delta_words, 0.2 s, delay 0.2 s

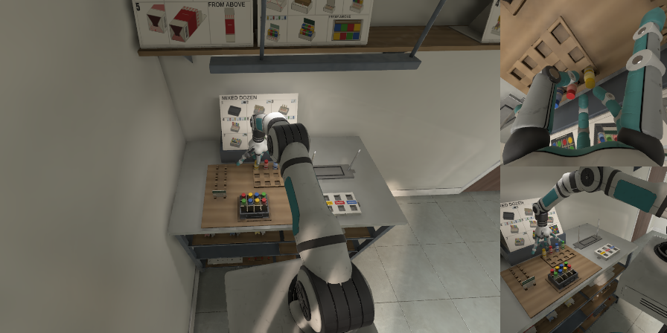R 41 841 756, 0 100 -1, -5 1 100, 34, tips 0 -25 147, 105 -34 136, 15 20 147, -15 20 147, -110 -36 132. Base. Camera 961, 0 77 64, 100 0 0

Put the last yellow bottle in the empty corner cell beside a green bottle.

R left 3 down 20 away 22 tipaway 1 open 1t500500500i504499496m500500500r500500500l497499497
